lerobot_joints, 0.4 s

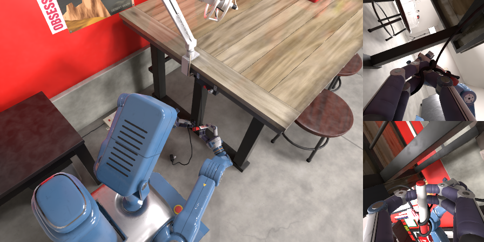R joints 108 -17 71 129 -90 62, 647 125 359, 27 92 29, -43 39 -82, 11, tips 0 -17 131, 12 11 130, -12 11 130. L joints 119 29 93 91 -85 -1, 613 185 344, 48 -86 16, -40 -5 92, 0, tips 0 -13 137, 12 3 142, -12 13 139. Torso joints 15. Camera -26 -311 1491, 43 40 -81, 71 -70 3
{"right_j1.pos": 107.6, "right_j2.pos": -17.4, "right_j3.pos": 71.4, "right_j4.pos": 129.3, "right_j5.pos": -90.2, "right_j6.pos": 62.1, "right_grip.pos": 9, "right_thumb_x.pos": 0.0, "right_thumb_y.pos": -17.4, "right_thumb_z.pos": 130.8, "right_index_x.pos": 11.5, "right_index_y.pos": 10.5, "right_index_z.pos": 130.2, "right_middle_x.pos": -11.5, "right_middle_y.pos": 10.7, "right_middle_z.pos": 130.1, "left_j1.pos": 119.3, "left_j2.pos": 29.1, "left_j3.pos": 93.5, "left_j4.pos": 91.3, "left_j5.pos": -85.2, "left_j6.pos": -0.7, "left_grip.pos": 0, "left_thumb_x.pos": 0.0, "left_thumb_y.pos": -12.7, "left_thumb_z.pos": 137.4, "left_index_x.pos": 11.5, "left_index_y.pos": 3.4, "left_index_z.pos": 142.2, "left_middle_x.pos": -11.5, "left_middle_y.pos": 12.7, "left_middle_z.pos": 139.0, "t1.pos": 15.4}

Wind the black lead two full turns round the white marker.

{"right_j1.pos": 107.5, "right_j2.pos": -16.8, "right_j3.pos": 70.4, "right_j4.pos": 127.2, "right_j5.pos": -90.7, "right_j6.pos": 61.9, "right_grip.pos": 0, "right_thumb_x.pos": 0.0, "right_thumb_y.pos": 6.8, "right_thumb_z.pos": 113.5, "right_index_x.pos": 11.5, "right_index_y.pos": -7.2, "right_index_z.pos": 120.3, "right_middle_x.pos": -11.5, "right_middle_y.pos": -8.3, "right_middle_z.pos": 117.0, "left_j1.pos": 119.8, "left_j2.pos": 29.6, "left_j3.pos": 94.5, "left_j4.pos": 90.9, "left_j5.pos": -85.1, "left_j6.pos": -1.2, "left_grip.pos": 0, "left_thumb_x.pos": 0.0, "left_thumb_y.pos": -31.7, "left_thumb_z.pos": 121.4, "left_index_x.pos": 11.5, "left_index_y.pos": 24.6, "left_index_z.pos": 128.4, "left_middle_x.pos": -11.5, "left_middle_y.pos": 26.7, "left_middle_z.pos": 128.7, "t1.pos": 15.4}
